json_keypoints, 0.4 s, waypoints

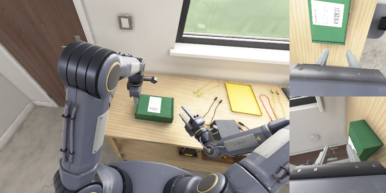R 436 -155 160, 86 50 -12, -15 1 -99, 50. L 484 96 182, 0 0 -100, -100 4 0, 50. Base. Head 6 52. Camera 47 7 767, 61 7 -79, 11 -99 0
{"right": {"points": [333.3, -215.3, 174.3, 441.2, -155.6, 194.5, 431.0, -154.8, 125.0]}, "left": {"points": [484.1, 95.3, 302.1, 448.7, 97.1, 182.2, 518.8, 94.5, 182.0]}, "base": [0.0, 0.0, 0.000], "head": [0.106, 0.910]}

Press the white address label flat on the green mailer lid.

{"done": true}
